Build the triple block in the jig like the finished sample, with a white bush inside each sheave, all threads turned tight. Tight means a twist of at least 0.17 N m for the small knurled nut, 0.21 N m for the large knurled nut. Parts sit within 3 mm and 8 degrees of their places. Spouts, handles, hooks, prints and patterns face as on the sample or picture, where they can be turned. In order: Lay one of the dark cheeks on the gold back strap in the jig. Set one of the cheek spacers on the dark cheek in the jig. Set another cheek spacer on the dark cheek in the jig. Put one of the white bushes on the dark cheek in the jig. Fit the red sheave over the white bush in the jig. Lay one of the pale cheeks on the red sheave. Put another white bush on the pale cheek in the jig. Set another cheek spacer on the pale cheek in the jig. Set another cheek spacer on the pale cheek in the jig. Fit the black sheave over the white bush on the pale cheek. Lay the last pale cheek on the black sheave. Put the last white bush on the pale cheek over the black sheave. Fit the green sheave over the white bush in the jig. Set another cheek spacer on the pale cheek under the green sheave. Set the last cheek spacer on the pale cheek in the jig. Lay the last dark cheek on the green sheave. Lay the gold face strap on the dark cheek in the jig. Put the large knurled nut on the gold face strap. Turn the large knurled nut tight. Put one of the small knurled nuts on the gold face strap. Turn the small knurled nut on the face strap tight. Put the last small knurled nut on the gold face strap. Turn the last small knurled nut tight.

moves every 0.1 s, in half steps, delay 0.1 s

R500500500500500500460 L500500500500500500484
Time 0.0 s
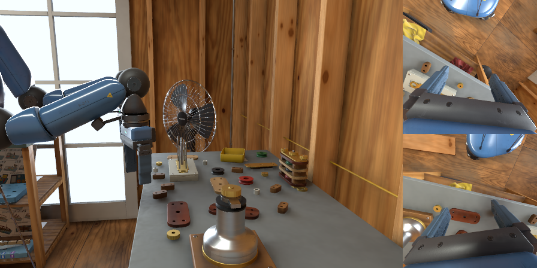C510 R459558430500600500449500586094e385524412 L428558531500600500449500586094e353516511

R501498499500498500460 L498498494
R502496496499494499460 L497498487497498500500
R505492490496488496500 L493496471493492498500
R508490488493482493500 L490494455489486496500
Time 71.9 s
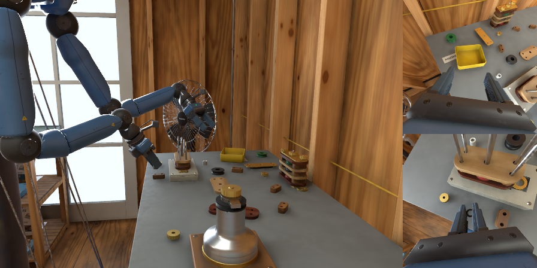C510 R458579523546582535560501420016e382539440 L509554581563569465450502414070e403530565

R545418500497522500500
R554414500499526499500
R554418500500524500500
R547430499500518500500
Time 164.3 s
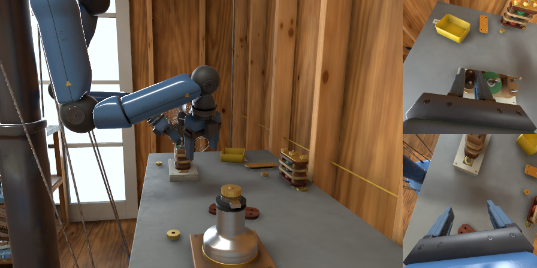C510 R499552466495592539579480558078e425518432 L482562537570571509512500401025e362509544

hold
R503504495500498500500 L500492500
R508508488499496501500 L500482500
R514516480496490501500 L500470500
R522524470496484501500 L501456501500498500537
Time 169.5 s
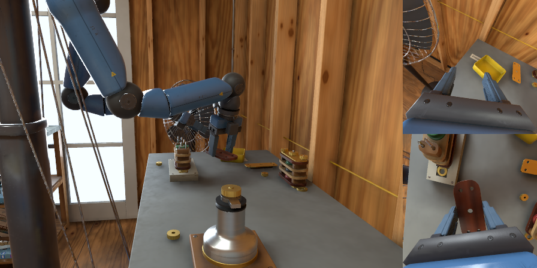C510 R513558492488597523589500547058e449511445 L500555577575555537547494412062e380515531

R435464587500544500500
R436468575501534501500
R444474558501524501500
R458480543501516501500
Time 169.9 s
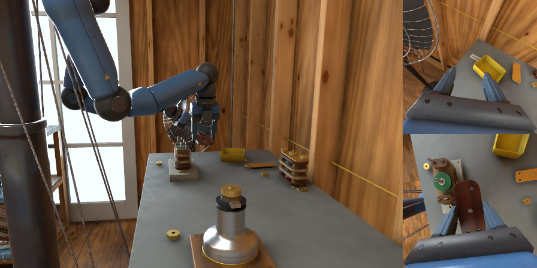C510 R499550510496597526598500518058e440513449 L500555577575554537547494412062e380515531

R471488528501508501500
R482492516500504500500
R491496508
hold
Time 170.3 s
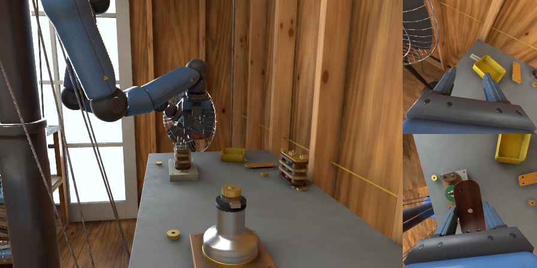C510 R493547516497597526599500512058e437514450 L500555577575554537547494412062e380515531

hold
hold
R496500504
R487500509
R475500520
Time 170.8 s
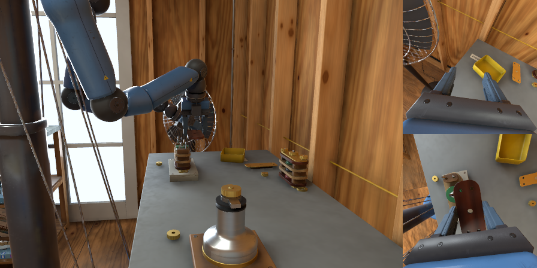C510 R492548517497597526599500512058e437514450 L500555577575555537547494412062e380515531

R464500529
R457502533
R457506533
R469512525
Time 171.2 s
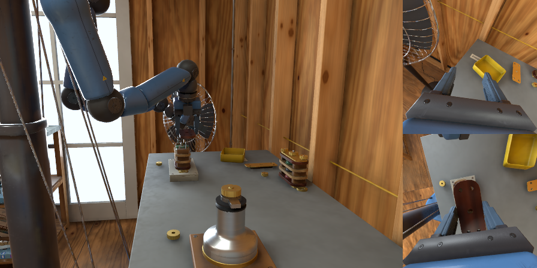C510 R484548523497597526599500512058e435514451 L500555577575554537547494412062e380515531

R481520514
R491522505
R499520501
R500518500
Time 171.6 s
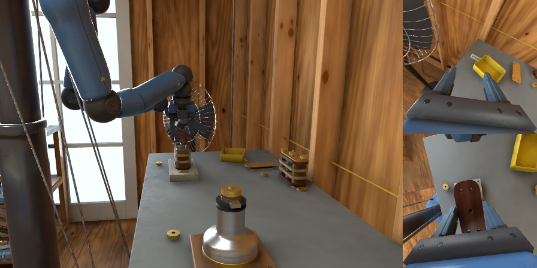C510 R481553526497597526599500512058e432514451 L500555577575554537547494412062e380515531

R500518500
R499518499
R500518500
R500516500
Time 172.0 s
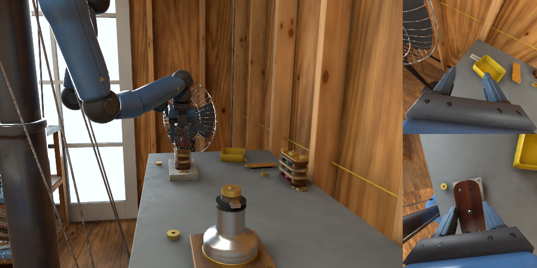C510 R481557526497597526599500512058e432515450 L500555577575554537547494412062e380515531

R500514500
hold
hold
hold
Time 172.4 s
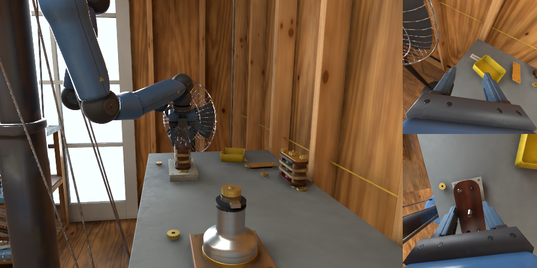C510 R481559526497597526599500512058e432515450 L500555577575555537547494412062e380515531

R500500500500500500510
R500500500500500500509
hold
hold
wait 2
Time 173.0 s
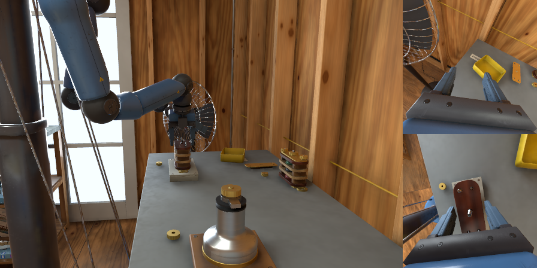C510 R481559526497597526599500512067e432515450 L500555577575554537547494412062e380515531

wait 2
R500490500 L506502495
R500480500500500500483 L515504490500502503500
R500462500 L528506480
R499450493 L541510471500504506500
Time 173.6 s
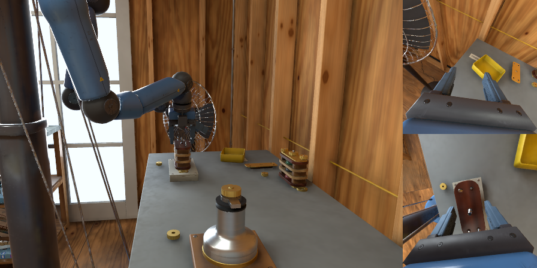C510 R481556526497597526599500512067e432515450 L502556575575555536547494412062e383516533

R502458463506500498500 L558514462498508510500
R501474429510500494500 L571518453498512513500
R500496401509500495500 L583522443498514515500
R501516384 L590524436496516517500
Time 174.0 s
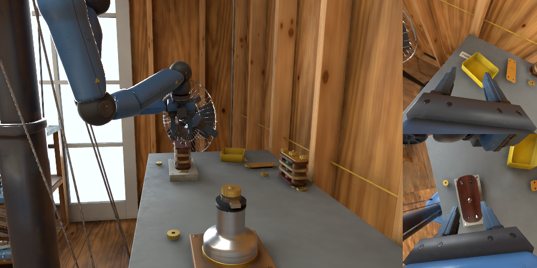C510 R481548518500595530599497512050e429516445 L514559568573560532542496409062e392518537

R502528381503500503500 L593524433496518520500
R501532384502500506500 L595524435496518522500
R501532384502502506500 L593526436494518521500
R501532384502504506500 L590526439496518520500
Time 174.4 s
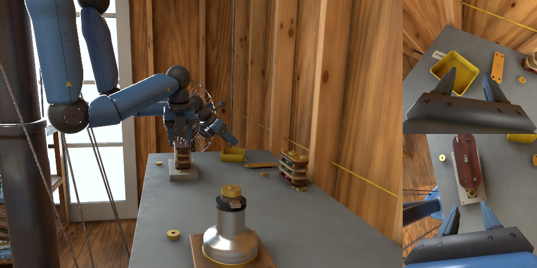C510 R481553492498594533599498511050e417518432 L535565554567571521531499405062e416517539

R501532384505508506500 L583522443498516515500
R503532383507512505500 L572518449498512513500
R503532383508516503500 L556514458498508510500
R501530384511520501500 L544510469498506507500
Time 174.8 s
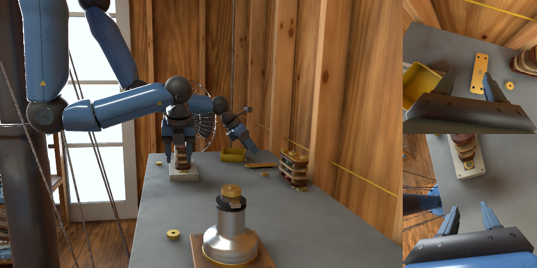C510 R482560466497592538600501506050e406517429 L554570541559580512520501402062e440509537

R503530385513524499500 L530508479
R503530385511526498500 L518504487499502501500
R503532385511528498500
R504532387510528496500
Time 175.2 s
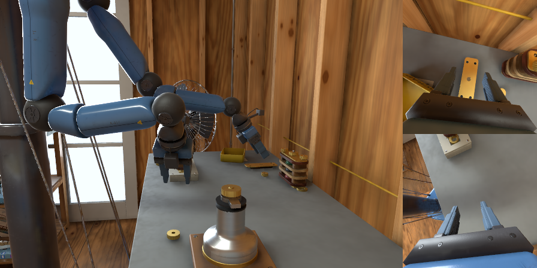C510 R483566441504588548599501488050e403517435 L561572536557582510517500401062e451504535

R505528391509526495500
R504524403507524496500
R503522419506520498500 L500500500
R501518438504514499500
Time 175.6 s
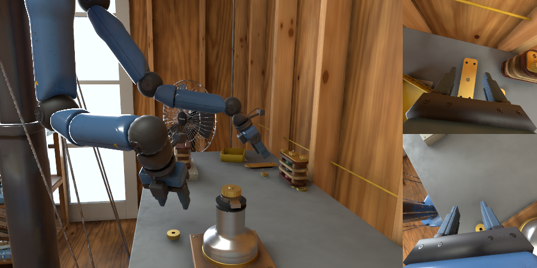C510 R483572418517583553595500469050e410518436 L561572536557582510516500401062e451503535

R501512459501508501500
R502506475500504500500
R499502487
hold
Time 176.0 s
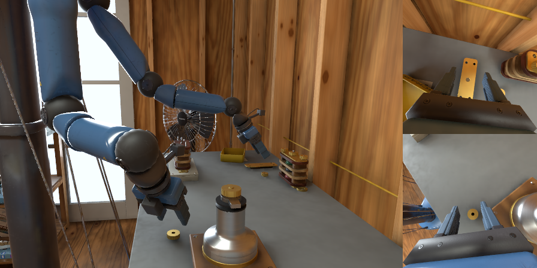C510 R484575408522582554592500462050e415518432 L561572536557582510516500401062e451503535

R500500500
hold
hold
L500504500
L500510500
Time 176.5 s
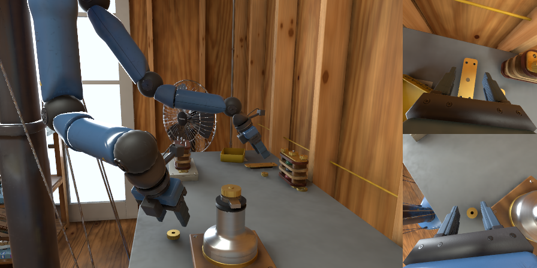C510 R484575407522582553592500462050e415518432 L561572536557582510516500401062e451503535

L500520500
L499528499
L499532499
L500530500
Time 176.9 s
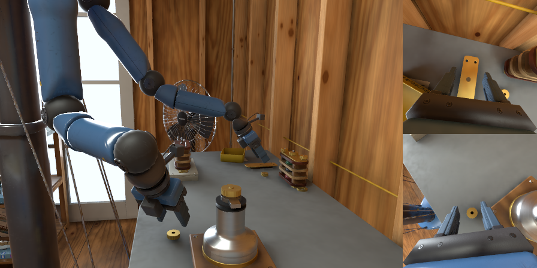C510 R484575407522582553592500462050e415518432 L561577536557582510517500401062e452502535

L499522501
L499512501
L500504500
hold
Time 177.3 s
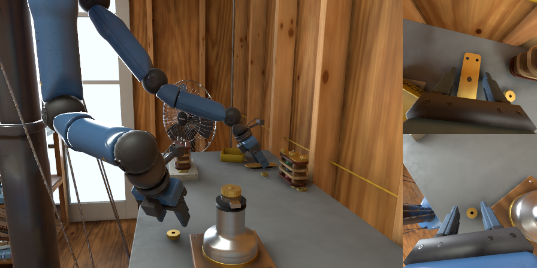C510 R484575407522582553592500462050e415518432 L561582536557582510517500401062e455500535

hold
L500500500500500500469
hold
hold
hold
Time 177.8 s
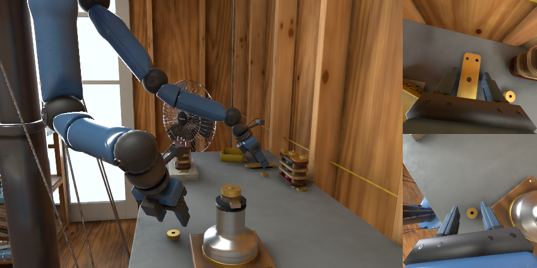C510 R484575407522582553592500462050e415518432 L561582536557582510517500401044e456500535

hold
hold
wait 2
L497492500
L497482500
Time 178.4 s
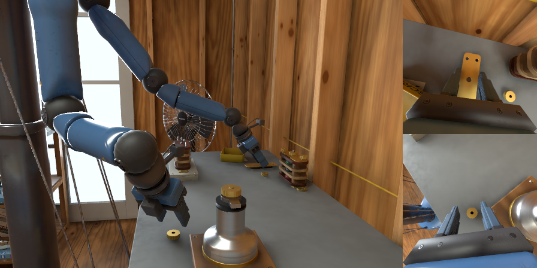C510 R484575407522582553592500462050e415518432 L561582536557582510517500401042e456500535

L499470501495494497500
L497462503489486494500
L490462504479476492500
L486464505471466488500
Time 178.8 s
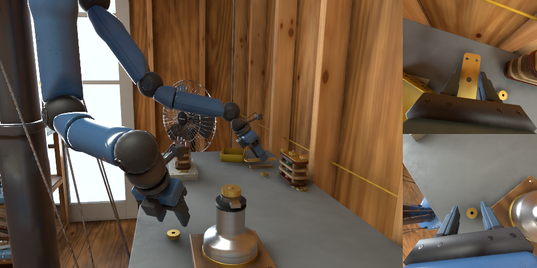C510 R484575407522582553592500462050e415518432 L561575536558581509524493403042e451504535

L480468507467458489500
L474470507461454492500
L470474505458454495500
L467480505458454497500
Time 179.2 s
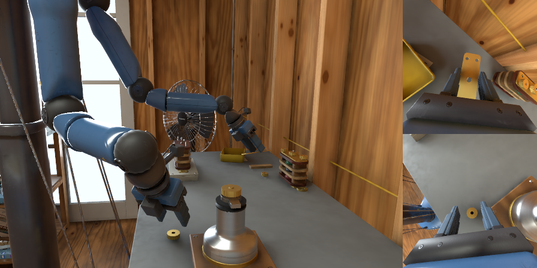C510 R484575407522582553592500462050e415518432 L555568537561579506552466422042e441509536

L468484507459454502500
L469488504459454502500
L467490502460454503500
L467492502459454505500
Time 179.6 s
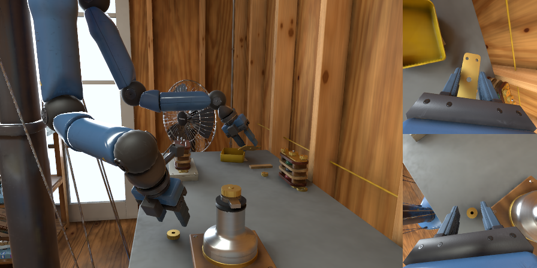C510 R484575407522582553592500462050e415518432 L548565538559580502574446459042e434512538

L467492502458454507500
L467492502460452509500
L469494501460452509500
L469496498460454509500
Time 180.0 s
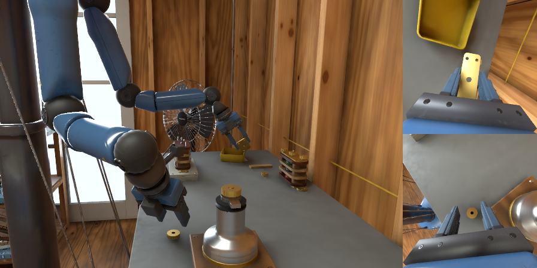C510 R484575407522582553592500462050e415518432 L540563539554584496583446512042e428514539

L469496498461454510500
L469494498461452513500
L468494497462452515500
L466496495462452515500
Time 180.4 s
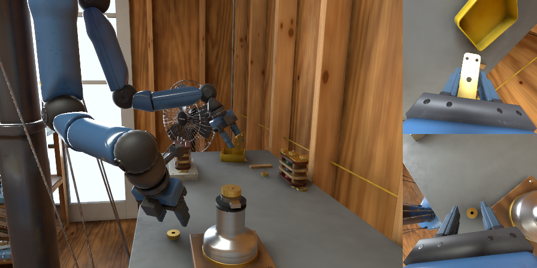C510 R484575407522582553592500462050e415518432 L534562538550586491577461551042e425515539

L469494495464452516500
L469492495464452516500
L469494495465452518500
L469494492466452519500
